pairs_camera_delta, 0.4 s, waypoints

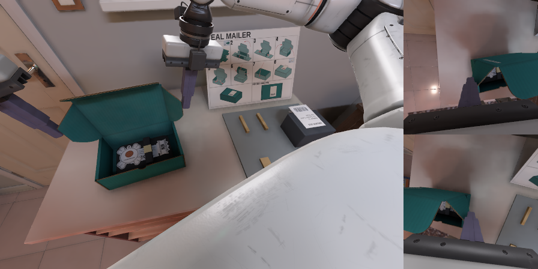R -48 -93 442, -19 66 73, 93 -13 36, 0. L -365 -8 373, 19 56 81, 92 -38 5, 0. Base. Head -31 52. Camera 1333, 0 -62 -78

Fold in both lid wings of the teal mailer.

R: position x=-35 y=+22 z=-17 rotation rx=-0.3 ry=-0.2 rz=+0.0 | L: position x=+43 y=+0 z=+1 rotation rx=-0.1 ry=+0.4 rz=-0.3 | base forward=+0 left=+0 turn_left=+0.0
